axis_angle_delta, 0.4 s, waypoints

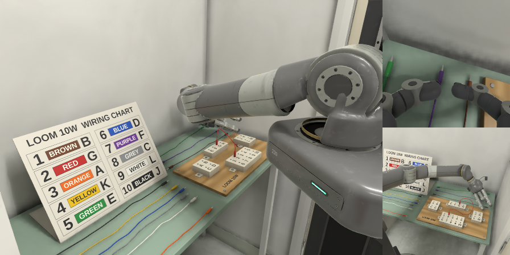R -24 -809 43, -59 -37 -72, -69 70 21, 13, tips 0 -19 158, 30 122 159, 0 17 160, -30 125 157. Base. Camera 464 377 562, -27 -88 -38, -96 29 1

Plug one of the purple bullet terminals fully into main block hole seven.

position: -1.5 -1.6 -4.0; rotation: -0.72 -0.67 0.14 3.2; gripper: 1.3; thumb: 0.0 0.0 0.0; index: 0.0 0.4 -0.4; middle: 0.0 0.0 0.0; ring: 0.0 0.0 0.0
base: 0.0 0.0 0.0
